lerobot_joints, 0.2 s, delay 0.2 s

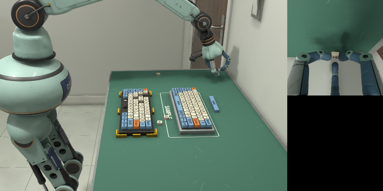R joints -5 63 57 0 32 -59, 759 65 37, 41 4 -91, 39 89 21, 19, tips 0 -19 133, 14 9 132, -14 8 132. Torso joints 318. Base. Camera 380 -1203 540, 3 90 -43, 100 -3 0
{"j1.pos": -4.8, "j2.pos": 62.5, "j3.pos": 57.2, "j4.pos": -0.3, "j5.pos": 31.7, "j6.pos": -59.1, "grip.pos": 13, "thumb_x.pos": 0.0, "thumb_y.pos": -18.6, "thumb_z.pos": 132.6, "index_x.pos": 14.5, "index_y.pos": 9.2, "index_z.pos": 132.2, "middle_x.pos": -13.9, "middle_y.pos": 7.9, "middle_z.pos": 131.5, "t1.pos": 317.7, "forward.pos": 0.0, "left.pos": 0.0, "turn_left.pos": 0.0}

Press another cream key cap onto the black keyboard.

{"j1.pos": -7.2, "j2.pos": 57.6, "j3.pos": 65.5, "j4.pos": -21.8, "j5.pos": 33.8, "j6.pos": -12.9, "grip.pos": 12, "thumb_x.pos": 0.0, "thumb_y.pos": -17.6, "thumb_z.pos": 131.4, "index_x.pos": 13.3, "index_y.pos": 8.0, "index_z.pos": 131.3, "middle_x.pos": -13.7, "middle_y.pos": 7.9, "middle_z.pos": 131.6, "t1.pos": 317.6, "forward.pos": 0.0, "left.pos": -0.2, "turn_left.pos": 0.0}
